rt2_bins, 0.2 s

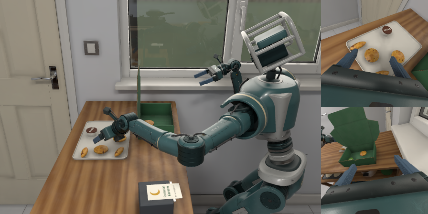R 451 -148 202, 66 65 -38, 70 -71 0, 110. L 546 479 97, 77 -10 -64, -13 -99 0, 94. Base. Camera -314 1252 765, 54 -73 -42, -80 -60 1

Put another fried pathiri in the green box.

0 128 128 128 128 128 128 0 134 130 119 125 124 133 37 128 128 128
